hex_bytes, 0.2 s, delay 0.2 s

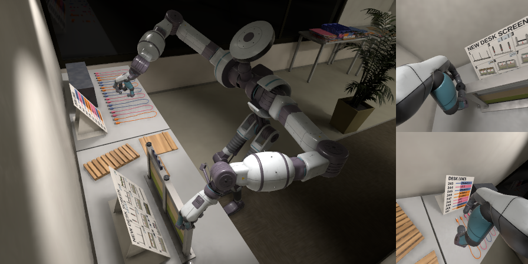R -391 795 1303, 0 100 0, -91 0 41, 24, tips 24 27 134, 25 89 135, 9 54 92. L 41 873 506, -1 100 -1, 74 1 67, 10, tips 25 -36 132, 26 -78 135, 9 -55 79. Base. Camera 1150, 5 63 78, 100 -8 0

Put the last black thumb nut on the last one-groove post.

800800800800800800CAE80080080080080080080080080081680F80C800800800FFF7FE7F580C8088177FC8007ED7F7800800800
